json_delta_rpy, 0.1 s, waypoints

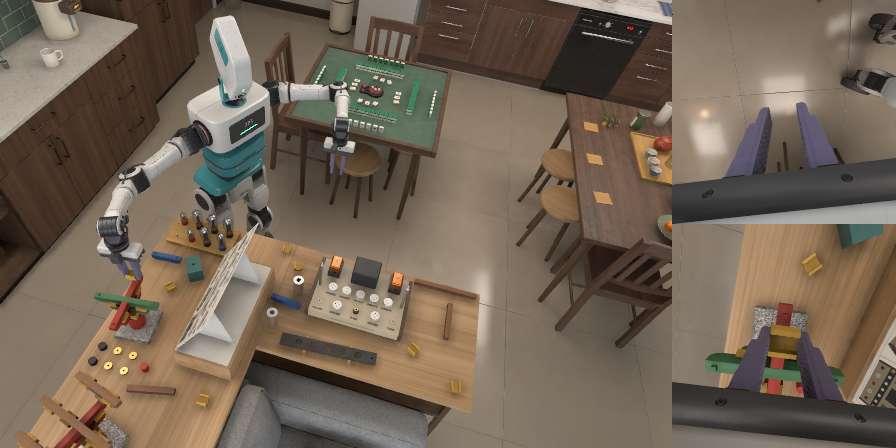R 334 -739 240, 0 1 -100, 86 51 1, 33. L 491 200 189, 0 0 -100, -88 -47 0, 32. Base. Camera 1336 -1050 1605, -35 54 -76, 78 62 9

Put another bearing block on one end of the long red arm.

{"right": {"position": {"x": -0.7, "y": -3.6, "z": -0.7}, "rotation": {"roll": -0.2, "pitch": 0.1, "yaw": -0.3}, "grip": 0.16}, "left": {"position": {"x": -0.5, "y": 0.2, "z": 0.5}, "rotation": {"roll": -0.2, "pitch": -0.3, "yaw": 0.0}}, "base": {"forward": 0.3, "left": 0.0, "turn_left": 0.0}}
